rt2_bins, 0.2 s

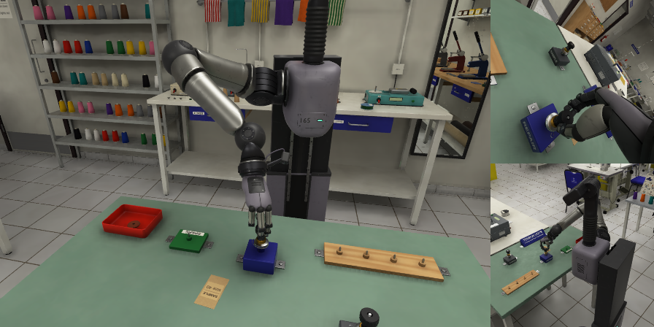R 489 -153 99, 0 0 -100, 98 17 0, 22, tips 12 21 105, 20 55 106, 5 56 106, -8 34 55. Base. Camera 1029 -161 501, -91 -5 -42, -5 100 0

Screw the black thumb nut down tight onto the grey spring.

0 128 128 128 128 128 59 238 128 134 126 128 124 127 128 127 127 128 128 127 128 128 128
